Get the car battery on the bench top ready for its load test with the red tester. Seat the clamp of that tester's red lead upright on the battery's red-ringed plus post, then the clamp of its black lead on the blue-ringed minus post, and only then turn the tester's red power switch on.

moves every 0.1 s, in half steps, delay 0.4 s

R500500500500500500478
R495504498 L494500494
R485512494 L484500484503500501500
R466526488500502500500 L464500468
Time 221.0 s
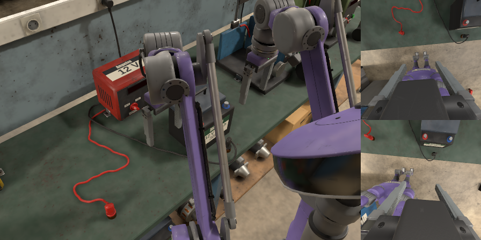C546 R554642413500600500574500567080e580635338 L493646378500600500574500567080e511642306

R446542479 L441500446
R428558474500502500500 L424500429
R416568470500504500500 L414500418
R410572468 L408500413
R409572468501504502500 L406500412498500501500
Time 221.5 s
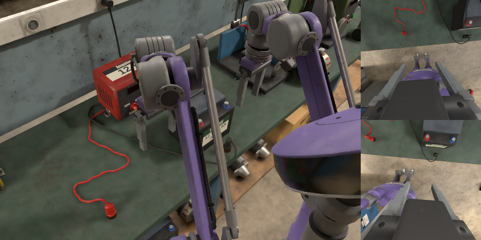C546 R549646411500600500575500567058e581634336 L487646374500600501574500567080e510640300

R409572468 L406500412
R409572468498504501500 L407500414
R409572468498504501500 L412500418
R409572468499504503500 L419500424
R409572468499504503500 L437500441
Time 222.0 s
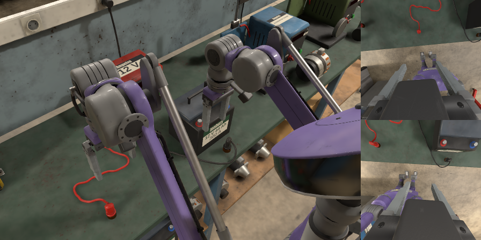C546 R525665403500600501577499564058e587634330 L464646352500600501574499567080e511636286

R410572468 L459500461
R410572468500504500500 L479500482
R409572468 L492500494498500501500
R409574468499504503500 L497500499
R409574468499504503500
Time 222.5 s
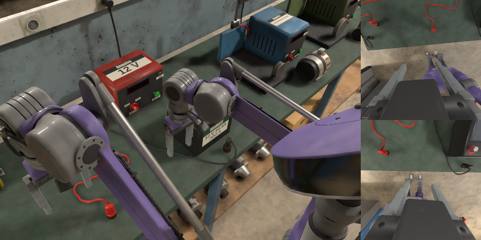C546 R501685395500600500579500562058e585634335 L443646333500600501574499567080e509636284

R410572468
R409572468500504500500
R409572468
R409572468500504500500
R415568468
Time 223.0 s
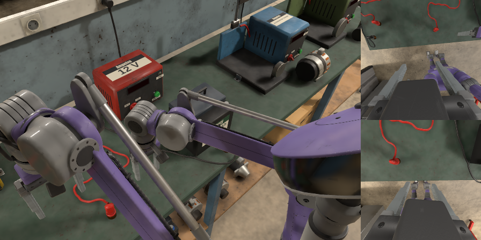C546 R476705387500600500581500559058e572636342 L441646331500600500574500567080e507636284

R425560473499502503500
R444546479499502503500
R463530485
R480514492500502500500
hold
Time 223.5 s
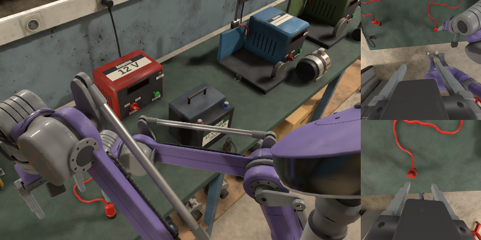C546 R452724378501600500583499556058e552644347 L441646331500600500574500567080e507636284

hold
R501500502
hold
hold
hold
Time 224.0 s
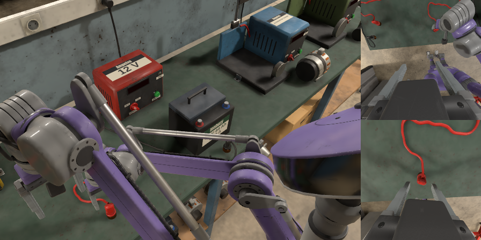C546 R445729376500600500583500555058e544648348 L441646331500600500574500567080e507636284

hold
R501512502500508500500
R503526501500518500500
R503544501500520500500
R503556501500520500500
R501552502
R500540500500504500500
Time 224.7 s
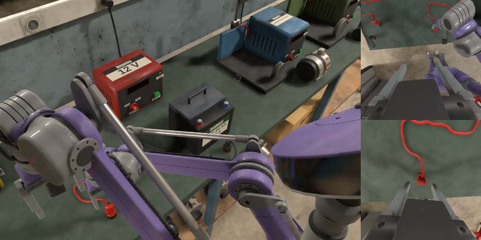C546 R445730376500600500585500553058e543648348 L441646331500600500574500567080e507636284

R500522500
hold
hold
R500500500500500500460
R500500500500500500460
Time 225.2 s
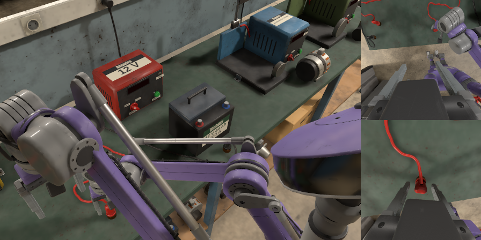C546 R446743376500600500591500542058e541650349 L441646331500600500574500567080e507636284

R500500500500500500460
R500500500500500500460
R500500500500500500463
hold
hold
hold
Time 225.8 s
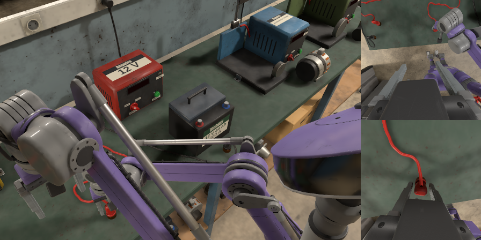C546 R446744377500600500591500541037e541650350 L441646331500600500574500567080e507636284

hold
hold
R499500498
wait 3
R500486500
R501470502
R506446506500496500500
R518428515500494500500
